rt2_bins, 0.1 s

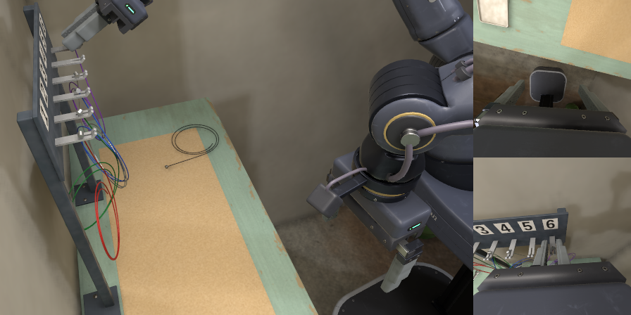R 682 -457 362, 84 -13 -53, -15 -99 0, 17. L 445 -21 214, 0 0 -100, 0 -100 0, 110. Camera 728 180 671, -33 -64 -69, -89 46 0

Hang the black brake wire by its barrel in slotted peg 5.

0 128 128 128 128 128 128 216 128 128 128 128 128 128 0
